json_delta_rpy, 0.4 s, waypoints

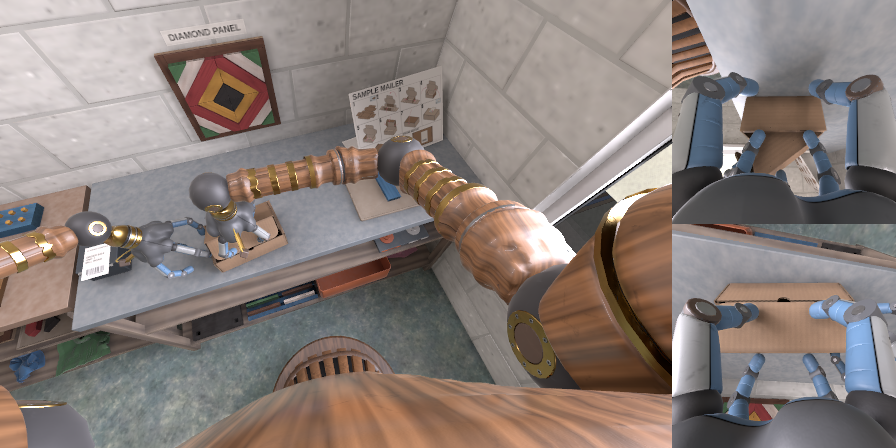R 553 180 966, 22 5 -97, 50 85 16, 100, tips 0 -60 179, 61 -1 179, 0 59 179, -59 0 179. L 562 353 894, 12 -45 -89, 54 78 -32, 99, tips 0 59 179, 60 0 179, 0 -59 179, -61 0 179. Base. Camera 101 -11 1693, 49 -12 -86, -22 -97 0

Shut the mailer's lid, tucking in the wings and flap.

{"right": {"position": {"x": 18.9, "y": 4.7, "z": -15.1}, "rotation": {"roll": 0.0, "pitch": -0.3, "yaw": -0.1}, "thumb": {"thumb_x": 0.0, "thumb_y": -0.4, "thumb_z": 0.0}, "index": {"index_x": -2.4, "index_y": 1.5, "index_z": -0.1}, "middle": {"middle_x": 1.7, "middle_y": -0.8, "middle_z": -0.1}, "ring": {"ring_x": -0.1, "ring_y": -0.1, "ring_z": 0.0}}, "left": {"position": {"x": -0.8, "y": -0.8, "z": -2.4}, "rotation": {"roll": 0.6, "pitch": 0.5, "yaw": -0.2}, "thumb": {"thumb_x": 0.0, "thumb_y": 0.1, "thumb_z": 0.0}, "index": {"index_x": -0.4, "index_y": 0.1, "index_z": -0.1}, "middle": {"middle_x": 1.0, "middle_y": -0.9, "middle_z": 0.7}, "ring": {"ring_x": 4.1, "ring_y": 1.1, "ring_z": 0.1}}, "base": {"forward": 0.0, "left": 0.2, "turn_left": -0.1}}
